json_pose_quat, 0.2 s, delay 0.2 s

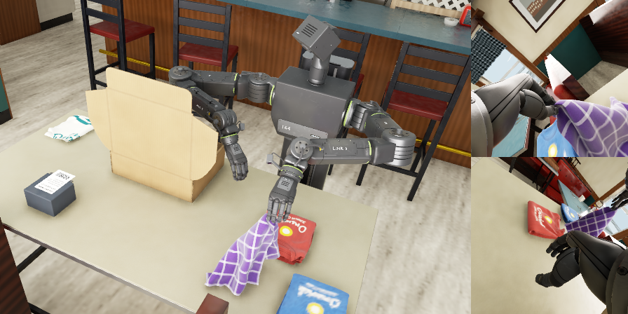R 350 -158 122, 0 0 -100, 53 85 0, 45, tips 13 11 105, 17 68 106, 4 68 105, -10 69 102, -23 70 91. L 654 63 257, 31 0 -95, -95 -1 -31, 0, tips 12 -30 105, 17 -40 105, 3 -42 105, -10 -38 102, -23 -40 92. Base. Camera 1476 245 1031, -77 -28 -58, -41 91 9
{"right": {"position": [0.350, -0.158, 0.122], "rotation": [0.001, -0.274, -0.962, 0.000], "gripper": 0.045, "thumb": [0.013, 0.011, 0.105], "index": [0.017, 0.068, 0.106], "middle": [0.004, 0.068, 0.105], "ring": [-0.010, 0.069, 0.102], "little": [-0.023, 0.070, 0.091]}, "left": {"position": [0.654, 0.063, 0.257], "rotation": [0.112, -0.701, 0.696, -0.112], "gripper": 0.000, "thumb": [0.012, -0.030, 0.105], "index": [0.017, -0.040, 0.105], "middle": [0.003, -0.042, 0.105], "ring": [-0.010, -0.038, 0.102], "little": [-0.023, -0.040, 0.092]}, "base": [0.000, 0.000, 0.000]}

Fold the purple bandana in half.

{"right": {"thumb": [0.013, 0.010, 0.105], "index": [0.018, 0.068, 0.106], "middle": [0.003, 0.068, 0.105]}, "left": {"position": [0.644, 0.061, 0.324], "rotation": [0.142, -0.695, 0.690, -0.142], "thumb": [0.015, -0.055, 0.094], "index": [0.016, -0.027, 0.099], "middle": [0.004, -0.035, 0.102]}}
